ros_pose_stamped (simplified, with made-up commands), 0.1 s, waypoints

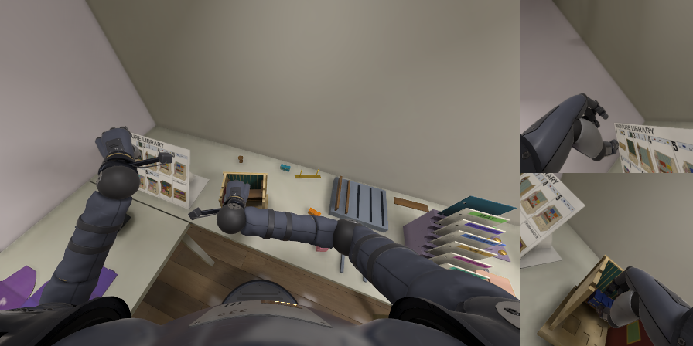R 452 91 157, 27 1 -96, 96 4 27, 7, tips 15 31 124, 15 61 125, 7 45 64, -10 42 58, -22 41 52. L 529 396 351, 61 35 -71, -61 -35 -71, 28, tips 14 -18 124, 15 -76 126, 6 -44 74, -10 -40 66, -21 -39 60. Base. Head 0 52. Camera 125 0 723, 62 0 -79, 0 -100 0
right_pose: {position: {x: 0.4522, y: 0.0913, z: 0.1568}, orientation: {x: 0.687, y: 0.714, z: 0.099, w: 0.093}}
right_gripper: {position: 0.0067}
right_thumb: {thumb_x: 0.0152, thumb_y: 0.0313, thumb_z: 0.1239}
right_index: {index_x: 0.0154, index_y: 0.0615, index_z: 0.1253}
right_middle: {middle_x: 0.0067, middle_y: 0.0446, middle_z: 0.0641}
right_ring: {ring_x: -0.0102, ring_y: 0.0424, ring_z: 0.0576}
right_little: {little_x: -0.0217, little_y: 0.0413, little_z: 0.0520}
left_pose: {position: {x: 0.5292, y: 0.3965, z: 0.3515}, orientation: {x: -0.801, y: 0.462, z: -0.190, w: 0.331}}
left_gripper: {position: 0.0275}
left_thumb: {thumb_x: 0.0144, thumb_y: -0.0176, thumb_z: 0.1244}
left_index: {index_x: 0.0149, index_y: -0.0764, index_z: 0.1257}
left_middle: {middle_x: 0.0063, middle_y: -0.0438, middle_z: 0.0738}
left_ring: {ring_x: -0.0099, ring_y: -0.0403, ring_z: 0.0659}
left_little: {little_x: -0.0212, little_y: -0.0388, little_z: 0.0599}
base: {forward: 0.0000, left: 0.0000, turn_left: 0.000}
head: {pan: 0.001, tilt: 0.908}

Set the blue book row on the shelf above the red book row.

right_pose: {position: {x: 0.4542, y: 0.0913, z: 0.1568}, orientation: {x: 0.689, y: 0.711, z: 0.103, w: 0.093}}
right_gripper: {position: 0.0000}
right_thumb: {thumb_x: 0.0155, thumb_y: 0.0377, thumb_z: 0.1221}
right_index: {index_x: 0.0162, index_y: 0.0553, index_z: 0.1236}
right_middle: {middle_x: 0.0067, middle_y: 0.0446, middle_z: 0.0640}
right_ring: {ring_x: -0.0105, ring_y: 0.0419, ring_z: 0.0574}
right_little: {little_x: -0.0211, little_y: 0.0404, little_z: 0.0525}
left_pose: {position: {x: 0.5300, y: 0.3974, z: 0.3506}, orientation: {x: -0.799, y: 0.465, z: -0.192, w: 0.330}}
left_gripper: {position: 0.0267}
left_thumb: {thumb_x: 0.0145, thumb_y: -0.0176, thumb_z: 0.1244}
left_index: {index_x: 0.0153, index_y: -0.0759, index_z: 0.1257}
left_middle: {middle_x: 0.0063, middle_y: -0.0440, middle_z: 0.0735}
left_ring: {ring_x: -0.0099, ring_y: -0.0404, ring_z: 0.0659}
left_little: {little_x: -0.0217, little_y: -0.0397, little_z: 0.0593}
base: {forward: -0.0003, left: 0.0000, turn_left: 0.001}
head: {pan: 0.006, tilt: 0.905}
